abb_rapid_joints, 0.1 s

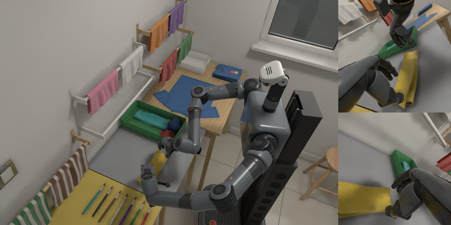R joints 72 19 -87 96 44 -113 140, 525 32 89, 8 -9 -99, 65 -75 12, 47, tips 16 15 124, 26 78 124, 6 79 125, -15 79 121. L joints 60 71 -89 78 -20 45 79, 583 205 84, 6 -24 -97, -24 94 -25, 43, tips 17 -17 124, 26 -77 125, 6 -77 125, -15 -77 121. Torso joints 618. Base. Camera 465 1039 1346, 4 -73 -68, -99 -12 7
T_ROB_R: MoveAbsJ [72.1,18.8,-86.5,96.2,44.3,-112.6,140.2], vmax, fine, tool0;
T_ROB_R: g_MoveTo 46.8;
T_ROB_R: Set_thumb [16.3,15.3,123.8];
T_ROB_R: Set_index [26.4,78.5,124.5];
T_ROB_R: Set_middle [5.6,78.8,124.9];
T_ROB_R: Set_ring [-15.5,78.9,120.7];
T_ROB_L: MoveAbsJ [60.4,70.5,-89.1,78.3,-19.9,45.5,79.5], vmax, fine, tool0;
T_ROB_L: g_MoveTo 43.3;
T_ROB_L: Set_thumb [16.6,-16.9,123.6];
T_ROB_L: Set_index [26.2,-76.7,124.8];
T_ROB_L: Set_middle [5.6,-76.8,124.5];
T_ROB_L: Set_ring [-15.3,-76.8,121.0];
Set_torso [617.5];
Set_base [0.0,0.0,0.0];

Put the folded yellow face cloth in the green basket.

T_ROB_R: MoveAbsJ [73.8,18.7,-85.9,93.7,50.6,-111.9,145.6], vmax, fine, tool0;
T_ROB_R: g_MoveTo 48.7;
T_ROB_R: Set_thumb [16.3,14.3,123.8];
T_ROB_R: Set_index [26.3,78.7,124.5];
T_ROB_R: Set_middle [5.6,78.9,124.8];
T_ROB_R: Set_ring [-15.3,79.1,120.7];
T_ROB_L: MoveAbsJ [62.7,66.0,-90.6,70.8,-21.4,54.3,75.9], vmax, fine, tool0;
T_ROB_L: g_MoveTo 43.6;
T_ROB_L: Set_thumb [16.7,-16.7,123.6];
T_ROB_L: Set_index [26.1,-77.4,124.8];
T_ROB_L: Set_middle [5.6,-76.0,124.4];
T_ROB_L: Set_ring [-15.2,-76.8,121.1];
Set_base [0.0,0.1,0.0];
